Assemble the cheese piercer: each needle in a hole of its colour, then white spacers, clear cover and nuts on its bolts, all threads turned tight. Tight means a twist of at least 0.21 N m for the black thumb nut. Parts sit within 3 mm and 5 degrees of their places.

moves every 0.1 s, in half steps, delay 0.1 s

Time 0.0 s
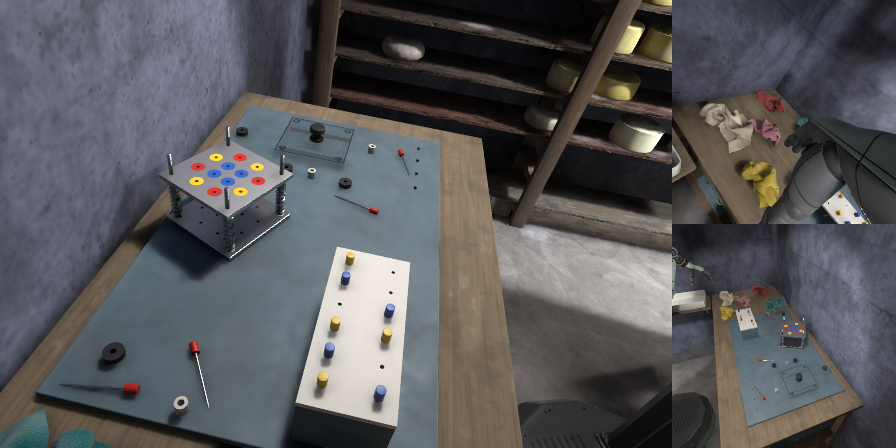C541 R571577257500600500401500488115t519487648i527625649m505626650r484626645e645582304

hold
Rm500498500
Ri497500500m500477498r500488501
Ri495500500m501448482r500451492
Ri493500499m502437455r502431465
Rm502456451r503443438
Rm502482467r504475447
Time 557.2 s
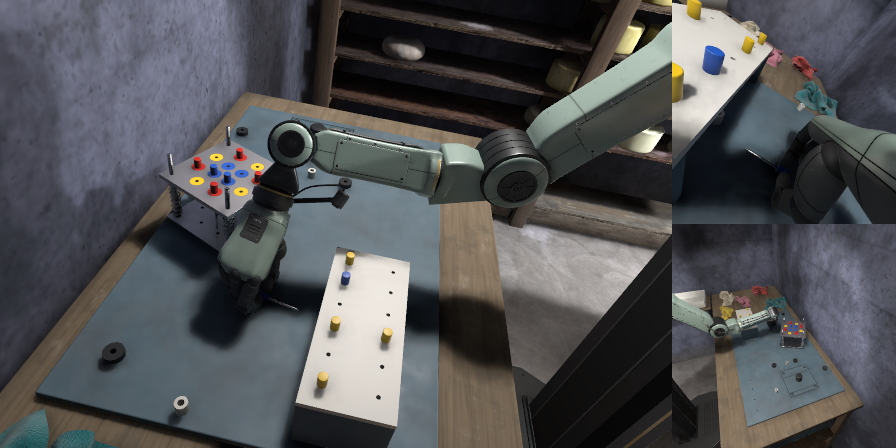C541 R485651371500600500455500411001t522541628i525568630m508554578r486551570e580591396

hold
Rt500502500i500498500
Rt500501500i500499500
Rt500499500i500501500
hold
Rt500499499i500501499
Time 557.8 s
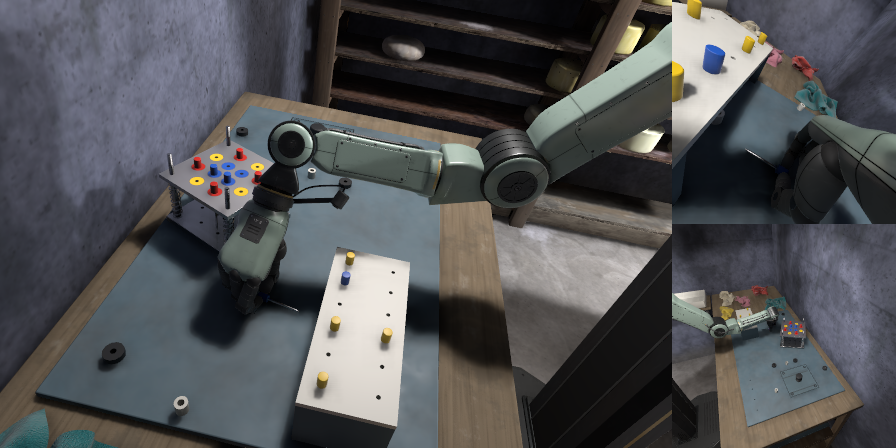C541 R485651371500600500455500411002t522540628i525568631m508554578r486551570e580591396

Rt500498499i500502499
Rt500495500i499505500m500500501r500500501
Ri499507500m500499505r500498505
Rm500499508r500499506
Rt500500501m500499508r500499506
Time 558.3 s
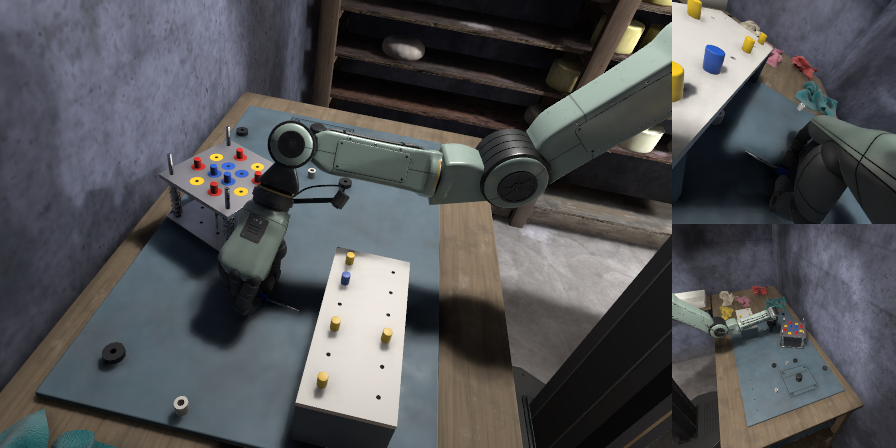C541 R485651371500600500455500411009t522536628i524574630m508553580r486550571e580591396

Rm500500505r500499505
Rm500500503
R500498500
Rr500500501
hold
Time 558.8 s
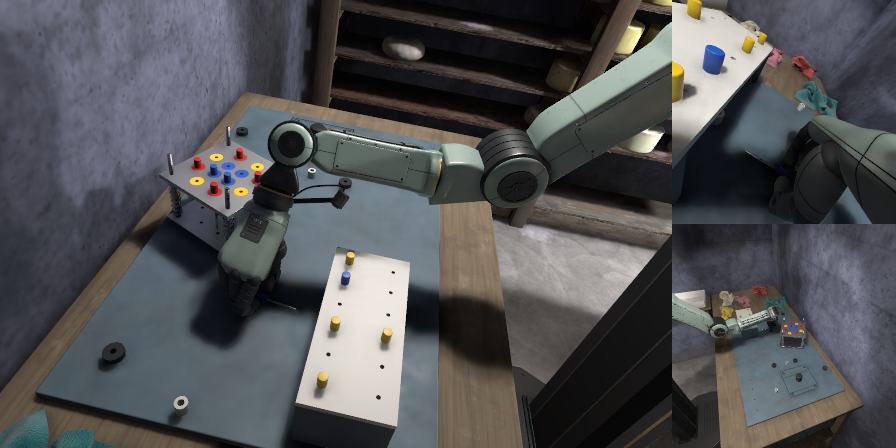C541 R485651371500600500455500411010t522536629i524576630m508553589r486548579e580591396

hold
R500492500
R500478500
R500466500
R501456502
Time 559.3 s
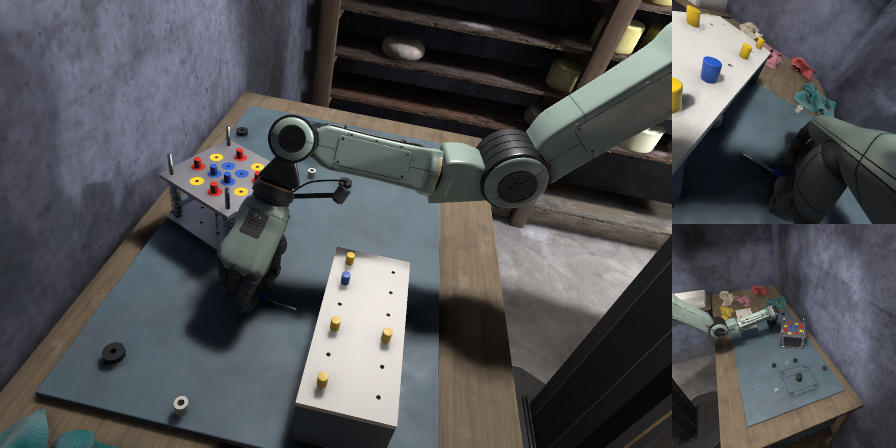C541 R485647371500600500455500411010t522536629i524577630m508553589r486548579e580591396

R500452500
R500458500
R500474500
R500490500
R500498500
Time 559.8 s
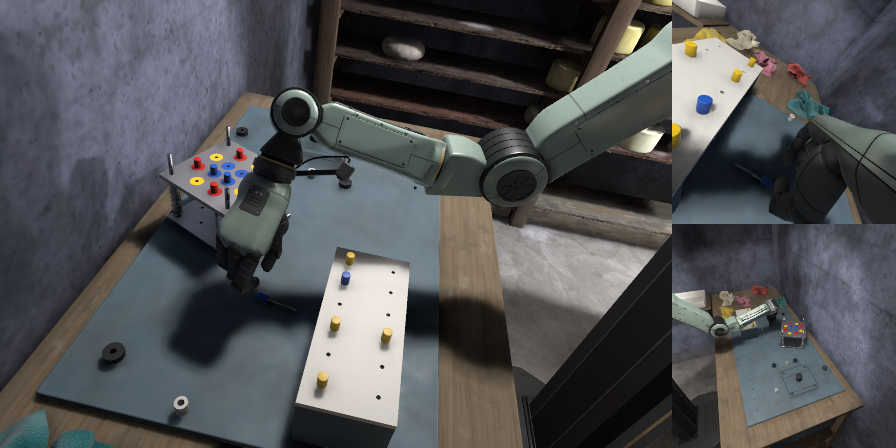C541 R485637371500600500455500411010t522536629i524577630m508553589r486548579e579591396

hold
hold
R501516502500498500500t500499500i499502501
R501532502500494500500
R501540502500492500500
R498540501500492500500
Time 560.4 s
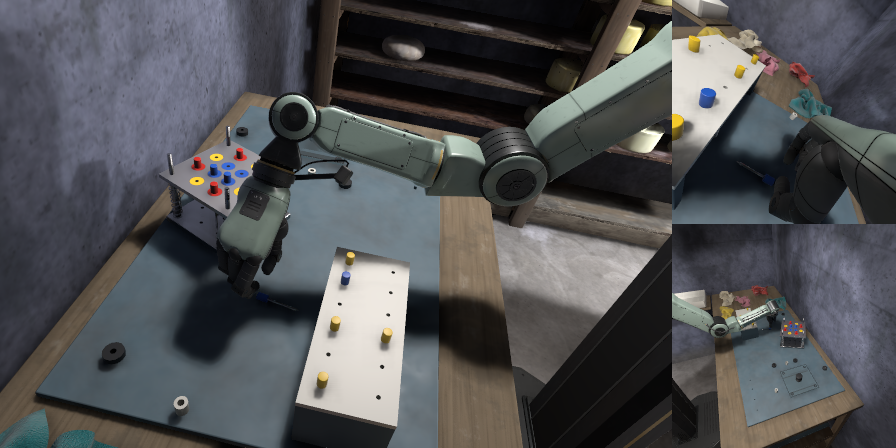C541 R485641372500600500457500410011t522535629i523578631m508553589r486548579e579591396

R500538500
R500530500
R500522500
R500516500
R500508500
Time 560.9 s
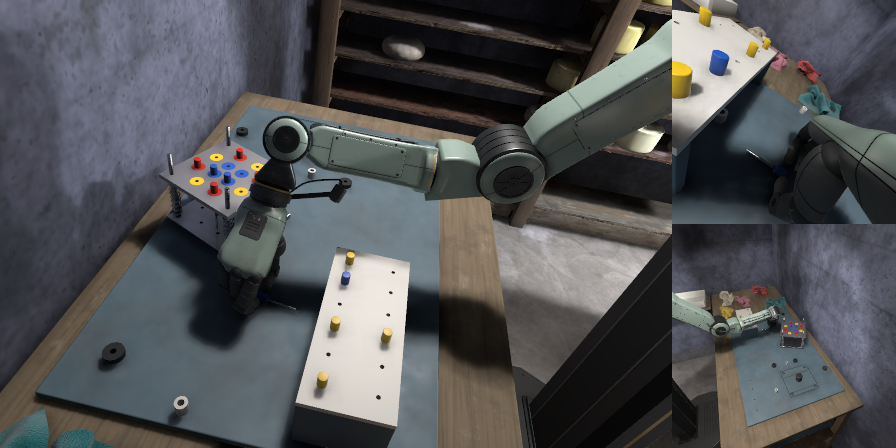C541 R485650372501600500461500408011t522535629i523578631m508553589r486548579e578590396

hold
hold
Rt500502500i500497500
Rt501505500i501494500
Rt500505500
Rt500503500i501494500
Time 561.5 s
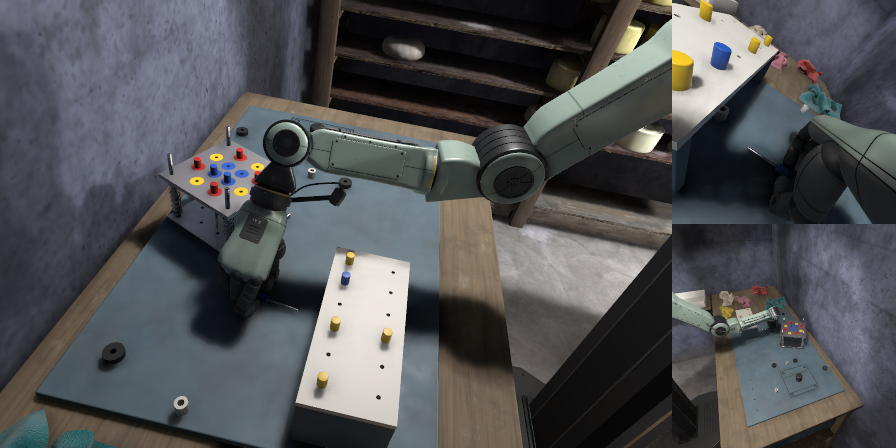C541 R485651372500600500460500408008t522537629i523575631m508553589r486548579e578590396

Ri501494500
Rt500501500i501494500
Rt500502500i500494500
Rt500500499i500498499
Rt500502498i500497497m500500498r500500498
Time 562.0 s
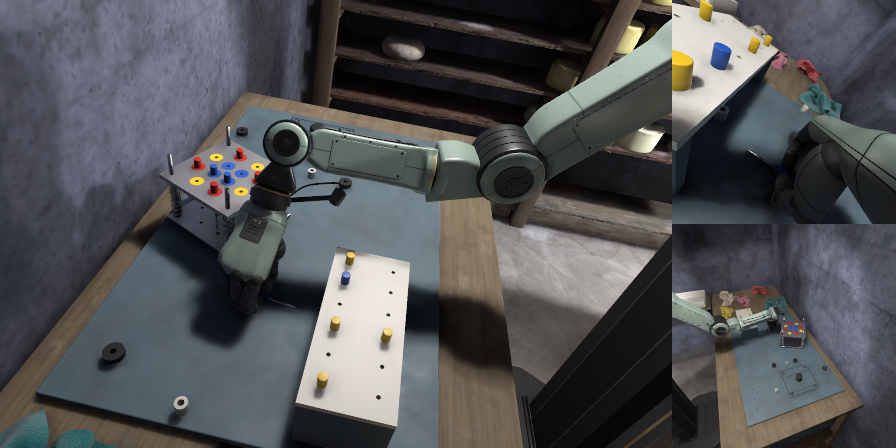C541 R485651372500600500460500408001t522540629i525567632m508553589r486548579e578590396

Rt501503498m500500496r500500496
Rt501505498i501496498
R500492500m500500496r500500496
R500482500m500500496r500500497
R500478500m500500496r500501497
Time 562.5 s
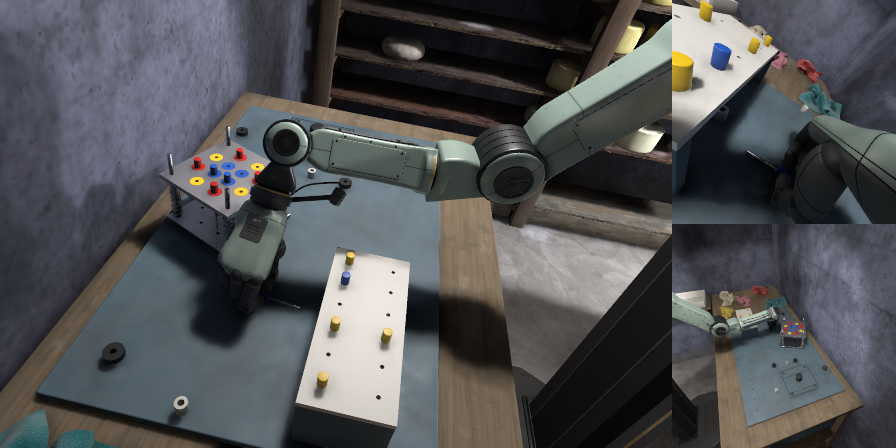C541 R485650372500600500460500408000t522540628i525566630m508553585r486548575e578590396

R500478500m500500496r500501497
R500472500
R500468500500502500500m500501497r500501498
R500474500500506500500
R500488497500508500500
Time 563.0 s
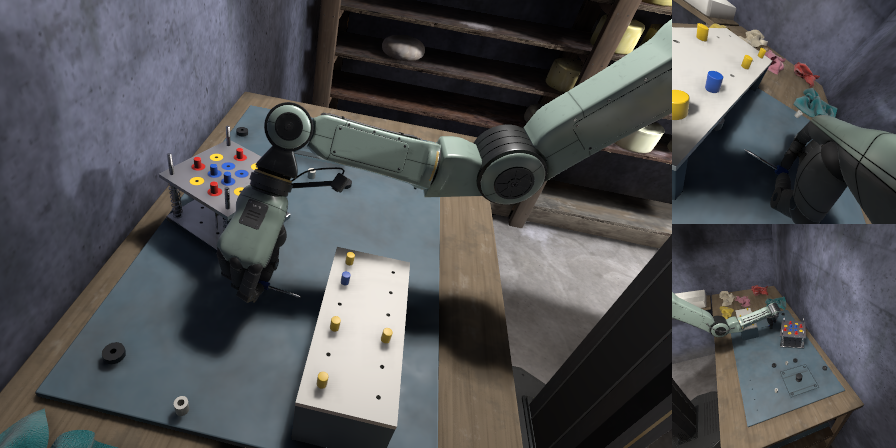C541 R485643372500600500460500408001t522540628i525566631m508553579r486550571e578590396

R500512497500506500500
R500532500500504500500
R500534500
R500526500500502500500
R500520500
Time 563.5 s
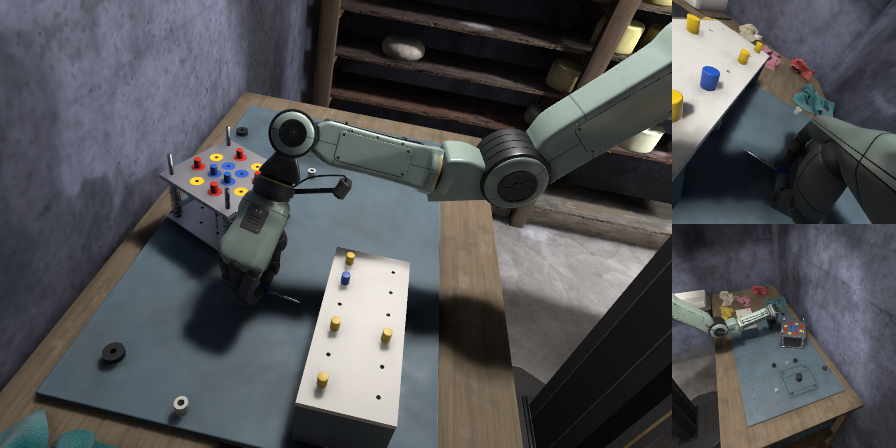C541 R485647371500600500455500411001t522540628i525566631m508554577r486550570e580591396

R500518500
R500510500
hold
R500500500
hold
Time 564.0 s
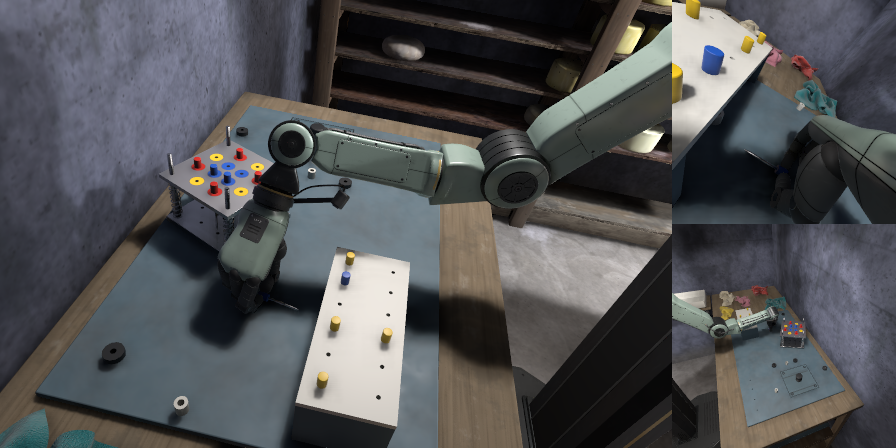C541 R485651371500600500455500411001t522540628i525566631m508554577r486550570e580591396

Rt500503499i500497499r500501499
Rt500501500i500499500r500500499
Rt500499500i500501500r500499500
Rr500499501
Rt500499499i500501499
Rt500499500i500501500
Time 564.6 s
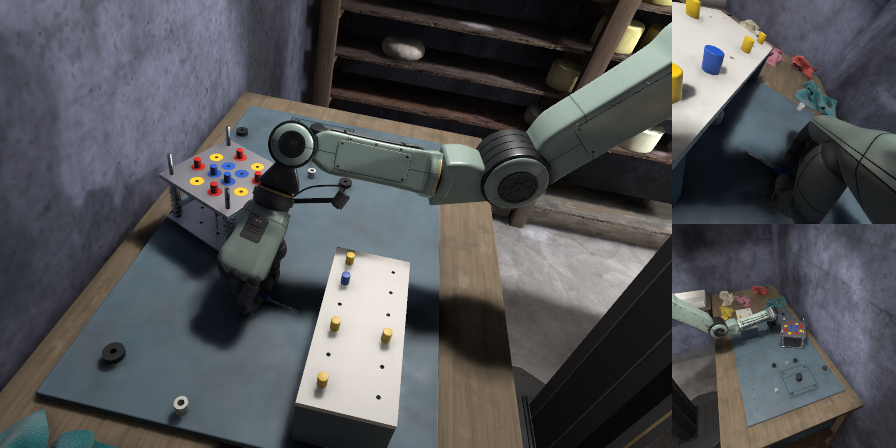C541 R485651371500600500455500411002t522539629i525568631m508554577r486550570e580591396

Rt500497500i500503500
Rt500494501i499508500m500499504r500500503
Rt500496500i499508500m500499507r500499506
Rt500499500m500499508r500499506
Rt500502500m499500507r500499505
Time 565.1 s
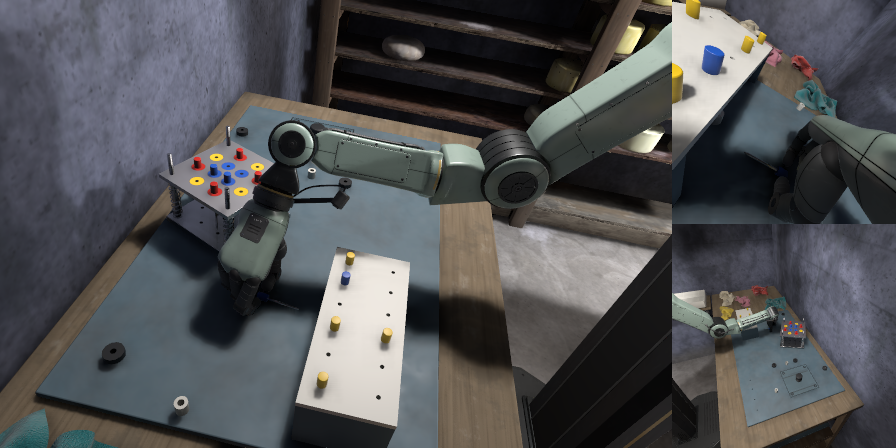C541 R485651371500600500455500411011t522534629i524575631m508553582r486549573e580591396

Rr500500503
Rm500500503r500500502
hold
Rm500500501r500500501
hold
R500496500
R500486500
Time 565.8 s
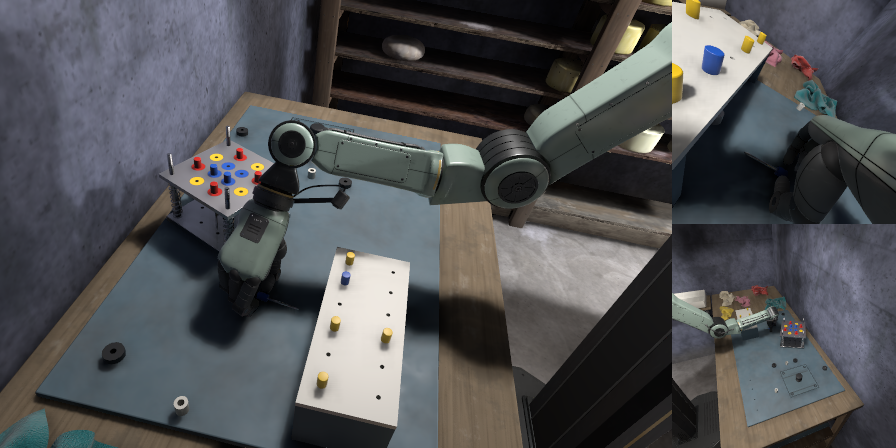C541 R485651371500600500455500411010t522536629i524577631m508552589r486549579e580591396

R500472500
R500458500
R500452500
R500456500
R500464500
